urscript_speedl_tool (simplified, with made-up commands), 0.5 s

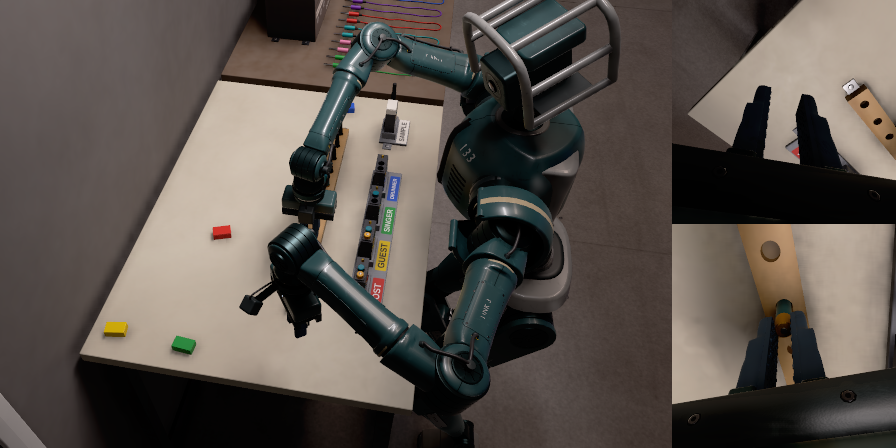R -47 1068 922, 0 100 1, 99 0 -17, 13. L -59 940 599, -1 100 0, -42 -1 91, 23. Base. Camera 1995, 1 75 66, 100 -1 0

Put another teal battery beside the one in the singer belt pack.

right: speedl(in_tool([0.090, 0.118, -0.127, -0.01, 0.00, 0.00]), a=5)
right: rq_move(255)
left: speedl(in_tool([0.000, 0.000, 0.000, 0.00, 0.00, 0.00]), a=5)
left: rq_move(203)
set_base([0.000, 0.000, 0.000])
